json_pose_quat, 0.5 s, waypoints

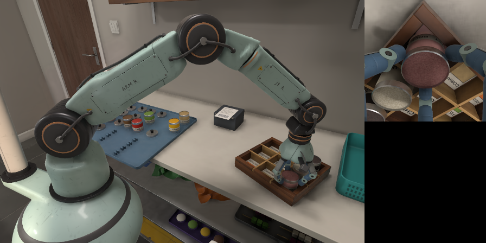R 318 -522 66, 1 -1 -100, 27 96 0, 52, tips 0 -34 146, 29 17 146, -29 17 146. Base. Camera -316 -475 605, 77 41 -49, 44 -90 -6
{"arm": {"position": [0.318, -0.522, 0.066], "rotation": [0.006, 0.136, 0.991, -0.002], "gripper": 0.052, "thumb": [0.000, -0.034, 0.146], "index": [0.029, 0.017, 0.146], "middle": [-0.029, 0.017, 0.146]}, "base": [0.000, 0.000, 0.000]}

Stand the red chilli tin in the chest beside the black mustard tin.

{"arm": {"position": [0.319, -0.518, 0.089], "gripper": 0.061, "thumb": [0.000, -0.039, 0.146], "index": [0.034, 0.020, 0.146], "middle": [-0.035, 0.020, 0.146]}}
